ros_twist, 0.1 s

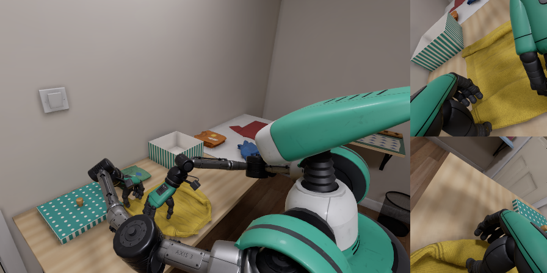R 522 108 47, 0 0 -100, 27 96 0, 42, tips 14 18 124, 21 75 125, 4 75 125, -13 75 122, -27 77 109. L 681 112 48, 1 0 -100, -17 99 0, 43, tips 15 -18 125, 21 -76 126, 4 -76 126, -12 -76 122, -28 -79 109. Base. Camera 52 498 648, 55 -73 -41, -79 -61 5

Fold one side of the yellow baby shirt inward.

right_twist: {linear: {x: -0.003, y: 0.004, z: -0.051}, angular: {x: 0.00, y: -0.06, z: 0.30}}
right_gripper: {position: 0.042}
right_thumb: {thumb_x: 0.000, thumb_y: 0.000, thumb_z: 0.000}
right_index: {index_x: 0.000, index_y: 0.000, index_z: 0.000}
right_middle: {middle_x: 0.000, middle_y: 0.000, middle_z: 0.000}
right_ring: {ring_x: 0.000, ring_y: 0.000, ring_z: 0.000}
right_little: {little_x: 0.000, little_y: 0.000, little_z: 0.000}
left_twist: {linear: {x: -0.005, y: -0.003, z: -0.049}, angular: {x: 0.02, y: 0.02, z: -0.02}}
left_gripper: {position: 0.043}
left_thumb: {thumb_x: 0.000, thumb_y: 0.000, thumb_z: 0.000}
left_index: {index_x: 0.000, index_y: 0.000, index_z: 0.000}
left_middle: {middle_x: 0.000, middle_y: 0.000, middle_z: 0.000}
left_ring: {ring_x: 0.000, ring_y: 0.000, ring_z: 0.000}
left_little: {little_x: 0.000, little_y: 0.000, little_z: 0.000}
cmd_vel: {linear: {x: 0.000, y: 0.000}, angular: {z: 0.00}}
